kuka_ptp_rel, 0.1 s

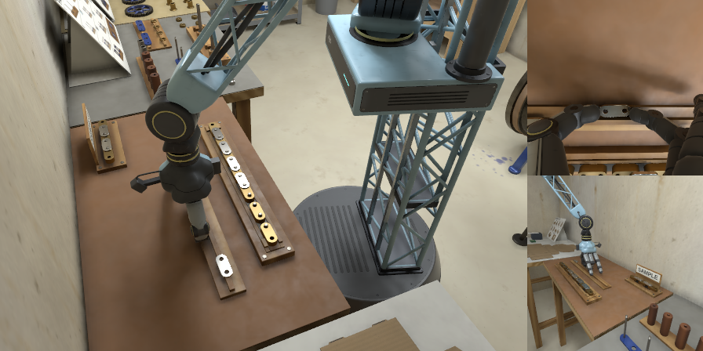R joints -72 51 -42 115 57 37 65, 517 358 14, 0 -2 -100, 27 -96 2, 44, tips 0 -35 158, 30 124 157, 0 32 161, -30 125 157. Torso joints 537. Camera 404 949 672, -4 -74 -67, -100 6 -1

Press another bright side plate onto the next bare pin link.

PTP_REL {A1 -0.26, A2 -0.34, A3 -0.37, A4 0.07, A5 -0.39, A6 0.29, A7 0.30}
GRIP(41.5)
SET_index({index_x 0.0, index_y -2.1, index_z 1.1})
SET_ring({ring_x 0.0, ring_y -1.0, ring_z 1.0})
